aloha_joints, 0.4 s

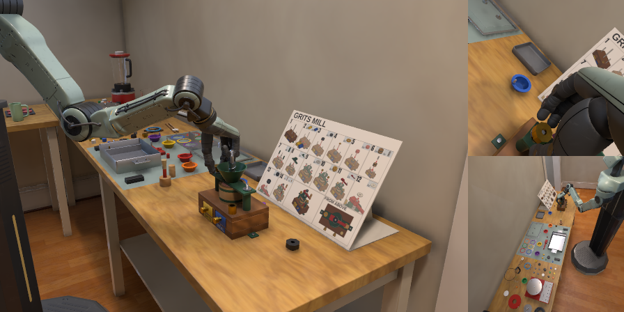R joints 94 33 80 34 -96 -59, 154 -620 925, 0 0 -100, 89 -45 0, 35, tips 19 29 149, 31 83 150, 9 83 150, -13 48 79. Torso joints 661. Base. Camera -873 -936 1327, 91 24 -33, 25 -97 0
[1.646, 0.579, 1.394, 0.591, -1.670, -1.026, 0.30, 0.019, 0.029, 0.149, 0.031, 0.083, 0.150, 0.009, 0.083, 0.150, -0.013, 0.048, 0.079, 0.661, 0.000, 0.000, 0.000]

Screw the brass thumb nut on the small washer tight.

[1.653, 0.688, 1.196, 0.663, -1.781, -1.317, 0.28, 0.020, 0.032, 0.149, 0.031, 0.084, 0.149, 0.008, 0.081, 0.150, -0.013, 0.048, 0.080, 0.661, 0.000, 0.000, 0.000]
